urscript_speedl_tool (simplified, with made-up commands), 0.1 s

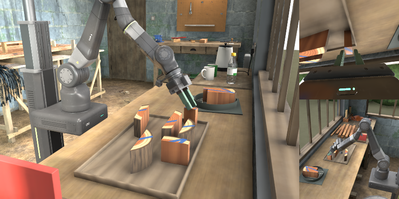R 163 316 949, 48 82 -31, 55 -1 84, 31. Base. Camera 402, 0 29 96, 100 0 0

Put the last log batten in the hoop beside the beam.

speedl(in_tool([0.000, 0.000, 0.000, 0.00, 0.00, 0.00]), a=5)
rq_move(254)
set_base([0.000, 0.000, 0.00])
